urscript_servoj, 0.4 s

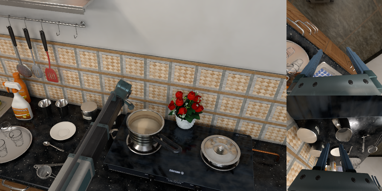R joints 45 149 168 24 -89 -83, 633 -609 1001, 30 28 -91, -62 78 4, 32. L joints 5 140 161 0 -90 0, 752 229 980, 0 0 -100, -8 100 0, 80. Torso joints 729. Camera -390 -239 2014, 67 -39 -63, -50 -87 0
servoj([0.7816, 0.149, 0.168, 0.4267, -1.5530, -1.4460]) # right
rq_move(154) # right
servoj([0.0849, 0.140, 0.161, -0.0011, -1.5646, -0.0029]) # left
rq_move(0) # left
set_torso([0.729])

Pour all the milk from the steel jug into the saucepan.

servoj([0.6680, 0.151, 0.169, 0.1177, -1.5390, -1.3007]) # right
